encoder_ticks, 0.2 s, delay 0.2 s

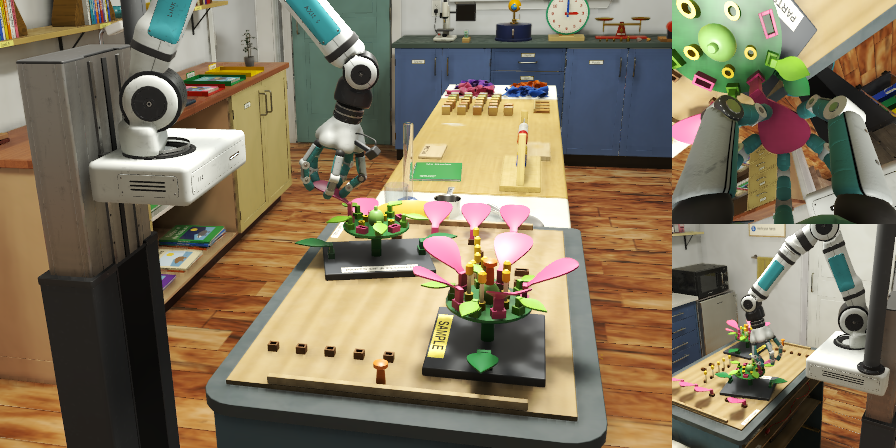R joints -17 14 127 6 55 -167, 372 123 172, -30 0 -95, -95 1 30, 58, tips 0 -36 146, 36 -12 146, 22 30 146, -23 30 146, -36 -12 146. Torso joints 786. Base. Camera 770 -1396 634, -23 92 -33, 97 23 -3
1850,2211,3497,2120,2677,153,58,0,-36,146,36,-12,146,22,30,146,-23,30,146,-36,-12,146,786,0,0,2048

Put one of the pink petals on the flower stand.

1850,2223,3499,2121,2663,151,55,0,-36,146,34,-11,145,21,28,146,-22,29,146,-34,-11,146,786,0,0,2048
